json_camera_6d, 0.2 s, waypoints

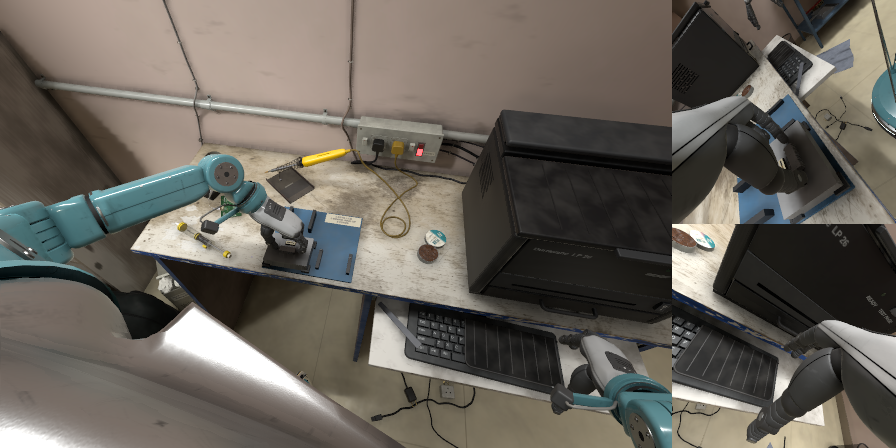R 381 248 512, 0 60 80, 52 -69 51, 96, tips 15 -12 123, 21 106 124, 4 106 125. L -107 52 682, -1 59 81, -98 -15 9, 28, tips 15 -17 124, 16 -76 125, 7 -44 64. Base. Head 31 53. Camera 627, 0 -60 -80
{"right": {"position": [0.381, 0.248, 0.512], "rotation": [-0.853, -0.419, 0.310, 0.521, -0.686, 0.508], "gripper": 0.096, "thumb": [0.015, -0.012, 0.123], "index": [0.021, 0.106, 0.124], "middle": [0.004, 0.106, 0.125]}, "left": {"position": [-0.107, 0.052, 0.682], "rotation": [-0.173, 0.793, -0.584, -0.985, -0.146, 0.094], "gripper": 0.028, "thumb": [0.015, -0.017, 0.124], "index": [0.016, -0.076, 0.125], "middle": [0.007, -0.044, 0.064]}, "base": [0.000, 0.000, 0.000], "head": [0.548, 0.933]}

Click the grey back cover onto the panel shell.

{"right": {"position": [0.381, 0.248, 0.512], "rotation": [-0.853, -0.419, 0.310, 0.521, -0.686, 0.508], "gripper": 0.096, "thumb": [0.015, -0.012, 0.123], "index": [0.021, 0.106, 0.124], "middle": [0.004, 0.106, 0.125]}, "left": {"position": [-0.110, 0.046, 0.671], "rotation": [-0.165, 0.794, -0.585, -0.986, -0.139, 0.089], "gripper": 0.042, "thumb": [0.015, -0.009, 0.124], "index": [0.016, -0.086, 0.125], "middle": [0.007, -0.044, 0.070]}, "base": [0.000, 0.000, 0.000], "head": [0.548, 0.933]}
